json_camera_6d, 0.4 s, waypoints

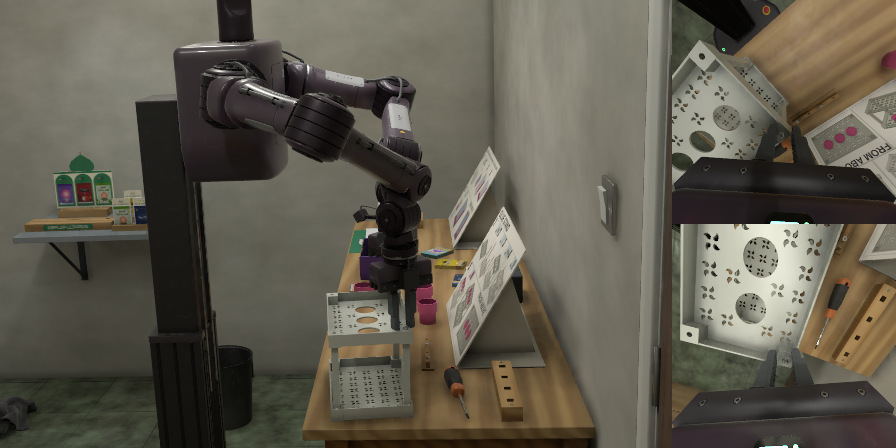R 127 187 1740, 6 97 23, 92 -14 36, 21. L 127 131 1970, 5 97 23, 71 -20 67, 21. Base. Camera 787, -5 -97 -23
{"right": {"position": [0.127, 0.187, 1.740], "rotation": [-0.387, -0.196, 0.901, 0.921, -0.140, 0.365], "gripper": 0.021}, "left": {"position": [0.127, 0.131, 1.970], "rotation": [-0.701, -0.133, 0.701, 0.711, -0.199, 0.674], "gripper": 0.021}, "base": [0.000, 0.000, 0.000]}

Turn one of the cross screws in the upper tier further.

{"right": {"position": [0.127, 0.188, 1.739], "rotation": [-0.403, -0.190, 0.895, 0.913, -0.144, 0.381], "gripper": 0.021}, "left": {"position": [0.127, 0.132, 1.970], "rotation": [-0.714, -0.130, 0.688, 0.699, -0.201, 0.687], "gripper": 0.021}, "base": [0.000, 0.001, 0.000]}
